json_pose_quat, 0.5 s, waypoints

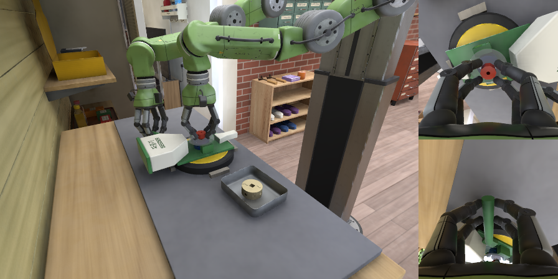R 662 -234 67, 9 18 -98, -90 -42 -16, 16, tips 18 -16 146, 18 16 146, -18 17 146, -18 -16 146. L 567 -85 101, 0 0 -100, 90 -44 0, 19, tips 18 17 146, 18 -18 147, -18 -18 147, -18 18 147. Base. Camera 893 444 411, -49 -73 -48, -82 57 -3
{"right": {"position": [0.662, -0.234, 0.067], "rotation": [0.099, -0.842, 0.531, 0.010], "gripper": 0.016, "thumb": [0.018, -0.016, 0.146], "index": [0.018, 0.016, 0.146], "middle": [-0.018, 0.017, 0.146], "ring": [-0.018, -0.016, 0.146]}, "left": {"position": [0.567, -0.085, 0.101], "rotation": [0.001, 0.849, 0.528, 0.000], "gripper": 0.019, "thumb": [0.018, 0.017, 0.146], "index": [0.018, -0.018, 0.147], "middle": [-0.018, -0.018, 0.147], "ring": [-0.018, 0.018, 0.147]}, "base": [0.000, 0.000, 0.000]}

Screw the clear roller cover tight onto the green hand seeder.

{"right": {"position": [0.662, -0.234, 0.068], "rotation": [0.098, -0.842, 0.530, 0.009], "gripper": 0.002, "thumb": [0.018, -0.007, 0.143], "index": [0.019, 0.003, 0.141], "middle": [-0.017, 0.004, 0.142], "ring": [-0.017, -0.003, 0.141]}, "left": {"position": [0.567, -0.085, 0.102], "rotation": [0.000, 0.421, 0.907, -0.001], "thumb": [0.018, 0.017, 0.147], "index": [0.018, -0.018, 0.146]}}
